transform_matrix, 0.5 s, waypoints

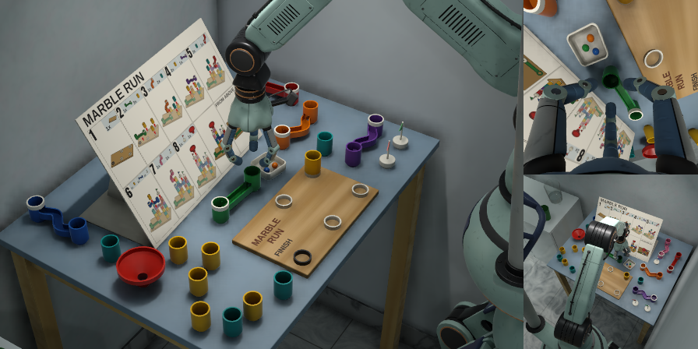R 507 136 91, 0 0 -100, -52 85 0, 42, tips 0 -30 147, 25 15 147, -25 15 146. Base. Camera -347 1207 1202, 47 -60 -65, -80 -61 -1
matrix: -0.853 -0.522 -0.003 0.507 -0.522 0.853 -0.001 0.136 0.003 0.001 -1.000 0.091; gripper: 0.042; thumb: 0.000 -0.030 0.147; index: 0.025 0.015 0.147; middle: -0.025 0.015 0.146
base: 0.000 0.000 0.000

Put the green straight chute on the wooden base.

matrix: -0.854 -0.520 0.002 0.507 -0.520 0.854 0.003 0.136 -0.003 0.002 -1.000 0.086; gripper: 0.044; thumb: 0.000 -0.031 0.147; index: 0.026 0.015 0.147; middle: -0.026 0.015 0.146
